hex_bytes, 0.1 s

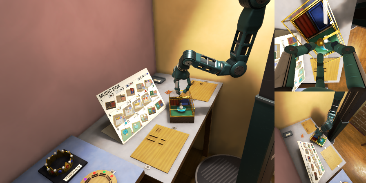R 204 577 1004, 0 100 2, 39 2 -92, 27, tips 0 -22 152, 19 11 152, -18 10 152. Base. Camera 734, -5 48 87, 99 10 0

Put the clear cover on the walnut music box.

8028007B6800800800D12800800800800800800800800800800800800
